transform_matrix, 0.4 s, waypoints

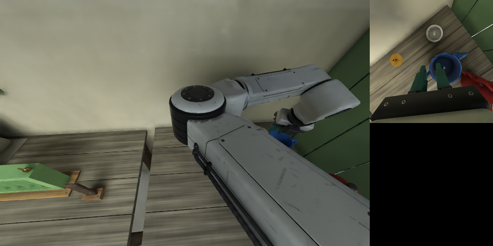R 755 -242 249, 30 -20 -93, -55 -84 0, 24. Base. Head -10 50. Camera 518 182 653, 63 -11 -77, -17 -98 0
matrix: 0.782 -0.546 0.300 0.755 -0.510 -0.838 -0.196 -0.242 0.358 0.000 -0.934 0.249; gripper: 0.024
base: 0.000 0.000 0.000
head: -0.174 0.873

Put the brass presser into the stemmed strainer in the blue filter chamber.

matrix: 0.827 -0.472 0.307 0.850 -0.443 -0.882 -0.162 -0.150 0.346 -0.002 -0.938 0.186
